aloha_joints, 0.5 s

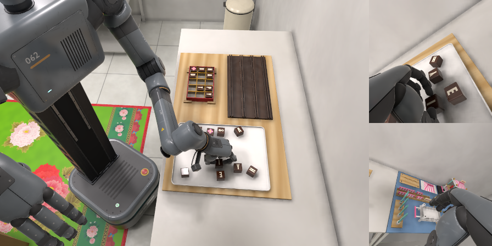R joints 28 76 17 119 -102 102 -148, 461 -258 456, 1 -1 -100, 100 0 1, 96, tips 17 -13 122, 29 106 123, 6 107 125, -18 107 121. L joints 19 12 -38 88 -17 -92 84, 581 158 34, 0 1 -100, -70 -71 0, 12, tips 17 -26 107, 26 -64 109, 6 -44 73, -13 -40 66. Torso joints 712. Camera 731 -229 890, -34 44 -83, 82 57 -3
[0.333, 0.218, -0.655, 1.537, -0.292, -1.610, 1.473, 0.12, 0.017, -0.026, 0.107, 0.026, -0.064, 0.109, 0.006, -0.044, 0.073, -0.013, -0.040, 0.066, 0.482, 1.334, 0.299, 2.076, -1.779, 1.784, -2.589, 1.00, 0.017, -0.013, 0.122, 0.029, 0.106, 0.123, 0.006, 0.107, 0.125, -0.018, 0.107, 0.121, 0.712]

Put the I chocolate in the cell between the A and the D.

[0.338, 0.248, -0.647, 1.630, -0.265, -1.673, 1.431, 0.00, 0.018, -0.028, 0.106, 0.025, -0.060, 0.108, 0.006, -0.044, 0.068, -0.013, -0.040, 0.060, 0.478, 1.333, 0.304, 2.075, -1.779, 1.785, -2.589, 1.00, 0.017, -0.013, 0.122, 0.029, 0.106, 0.124, 0.006, 0.107, 0.125, -0.018, 0.107, 0.121, 0.712]
